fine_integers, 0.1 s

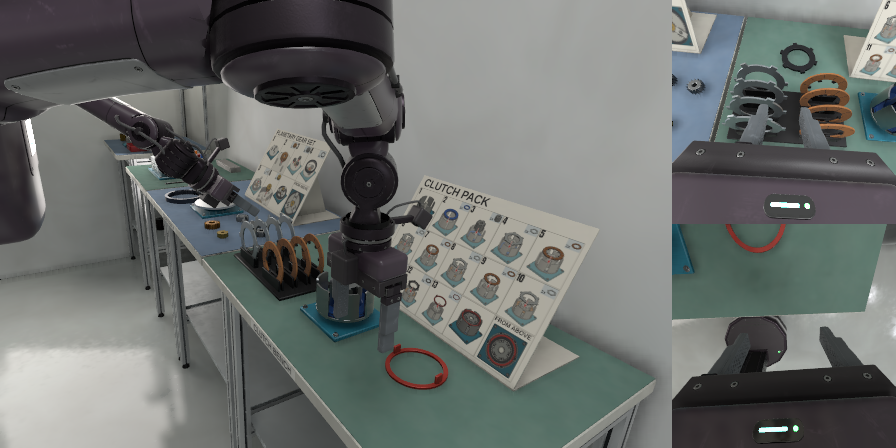R 467 -252 166, 1 0 -100, 4 -100 0, 88. L 526 288 175, 77 0 -63, 0 -100 0, 39. Base. Camera 143 -664 495, 52 78 -33, 84 -54 3
46731,-25209,16594,31393,647,133,8825,52599,28810,17458,-28372,35,-13407,3939,0,0,0

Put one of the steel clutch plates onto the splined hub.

47733,-25184,16164,31387,641,-26,8825,53598,28873,16932,-28435,27,-13258,3939,211,45,-4
